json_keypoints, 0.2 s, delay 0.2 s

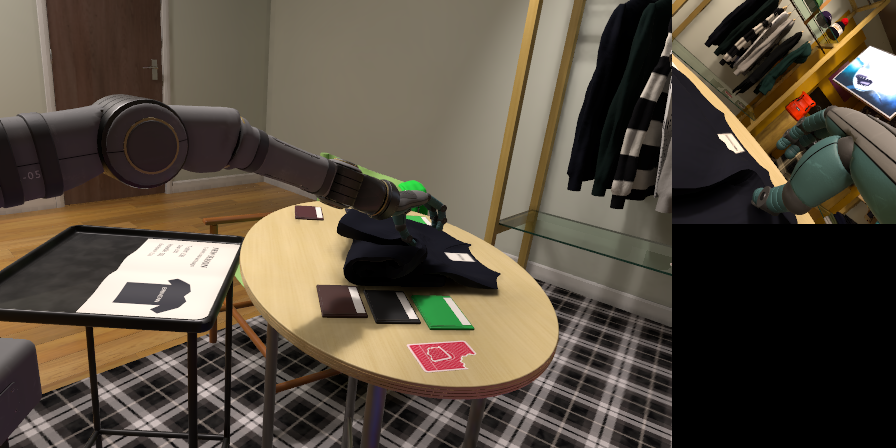R 537 -566 878, 26 -48 -84, 39 -74 54, 44, tips 12 11 105, 17 68 105, 3 68 105. Camera -277 -382 1145, 95 -3 -31, 0 -100 8
{"arm": {"points": [505.6, -508.5, 978.4, 524.2, -541.8, 860.3, 549.1, -589.5, 894.9], "thumb": [12.5, 11.2, 104.5], "index": [17.4, 67.8, 105.1], "middle": [3.4, 67.8, 105.4]}}

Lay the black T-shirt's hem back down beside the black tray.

{"arm": {"points": [508.1, -512.2, 948.2, 525.3, -544.9, 829.6, 551.1, -592.5, 863.8], "thumb": [12.6, 10.8, 104.5], "index": [17.3, 68.0, 105.1], "middle": [3.4, 67.8, 105.3]}}
